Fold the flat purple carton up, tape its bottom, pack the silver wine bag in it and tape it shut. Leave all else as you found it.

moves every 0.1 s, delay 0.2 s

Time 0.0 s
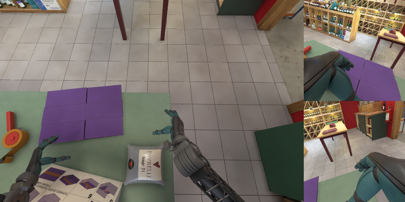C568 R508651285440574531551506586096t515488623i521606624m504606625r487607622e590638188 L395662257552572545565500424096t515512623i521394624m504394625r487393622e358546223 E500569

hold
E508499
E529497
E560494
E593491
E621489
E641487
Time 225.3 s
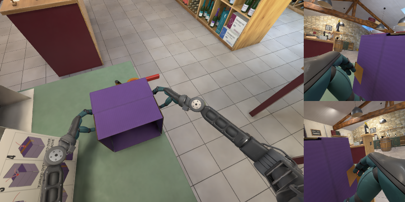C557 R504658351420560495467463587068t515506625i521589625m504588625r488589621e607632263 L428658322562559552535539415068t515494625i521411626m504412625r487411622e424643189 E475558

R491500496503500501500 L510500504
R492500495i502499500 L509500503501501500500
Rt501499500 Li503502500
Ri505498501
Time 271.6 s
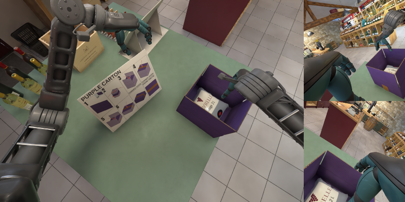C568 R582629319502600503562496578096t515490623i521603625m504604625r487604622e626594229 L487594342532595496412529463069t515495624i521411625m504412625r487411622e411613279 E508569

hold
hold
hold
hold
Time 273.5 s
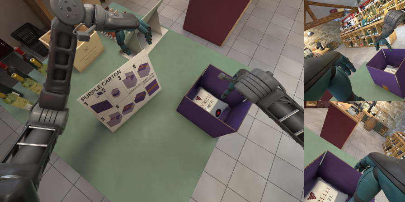C568 R582629319502600503562496578096t515490623i521603625m504604625r487604622e626594229 L487594342532595496412529463069t515495624i521411625m504412625r487411622e411613279 E508569

hold
hold
hold
hold
hold
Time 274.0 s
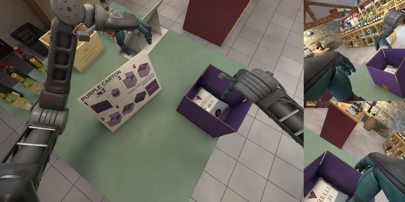C568 R582629319502600503562496578096t515490623i521603625m504604625r487604622e626594229 L487594342532595496412529463069t515495624i521411625m504412625r487411622e411613279 E508569

hold
hold
hold
hold
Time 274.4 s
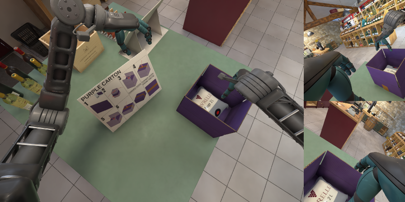C568 R582629319502600503562496578096t515490623i521603625m504604625r487604622e626594229 L487594342532595496412529463069t515495624i521411625m504412625r487411622e411613279 E508569

hold
hold
hold
hold
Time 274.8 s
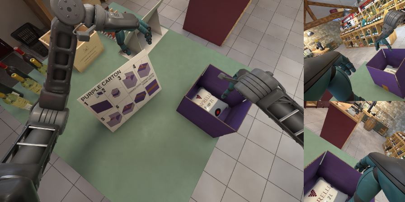C568 R582629319502600503562496578096t515490623i521603625m504604625r487604622e626594229 L487594342532595496412529463069t515495624i521411625m504412625r487411622e411613279 E508569

hold
hold
Re496509500
R499500501e491520499
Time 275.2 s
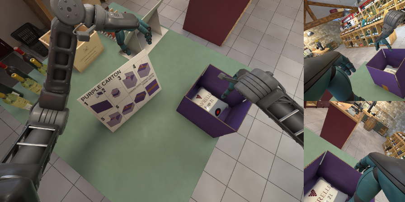C568 R582629319502600503562496578096t515490623i521603625m504604625r487604622e626594229 L487594342532595496412529463069t515495624i521411625m504412625r487411622e411613279 E508569

Re487527498
Re485530497
R501500500e483531497
Re480531498
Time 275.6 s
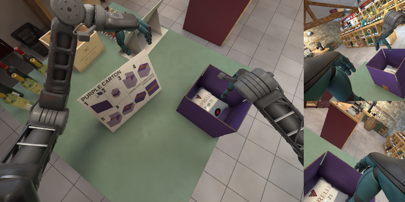C568 R582629319502600503562497578096t515490623i521603625m504604625r487604622e621604228 L487595342532595496412529463069t515495624i521411625m504412625r487411622e411613279 E508569

R500500500500499499500e477531498
R499500500e474531498
Re472530499
R500500501e476523500
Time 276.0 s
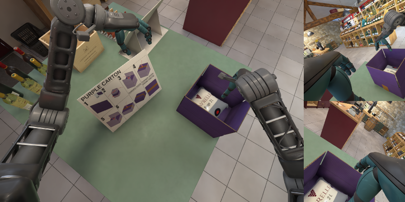C568 R582629319502600503562497578096t515490623i521603625m504604625r487604622e611618227 L487594342532595496412529463069t515495624i521411625m504412625r487411622e411613279 E508569

hold
R501500500
hold
hold
